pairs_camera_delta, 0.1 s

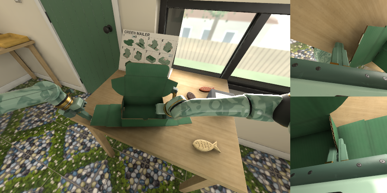R 93 73 604, -14 15 98, 99 3 14, 2. L -291 109 570, 42 61 67, 90 -35 -25, 0. Base. Head 0 46. Camera 505, 0 -70 -72

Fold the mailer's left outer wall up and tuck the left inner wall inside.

R: position x=+1 y=+2 z=+3 rotation rx=+0.2 ry=-0.1 rz=+0.2 grip=-2 | L: position x=+22 y=-2 z=+0 rotation rx=+0.3 ry=+0.0 rz=+0.0 | base forward=+0 left=+0 turn_left=+0.0 | head pan=-0.1 tilt=+0.1
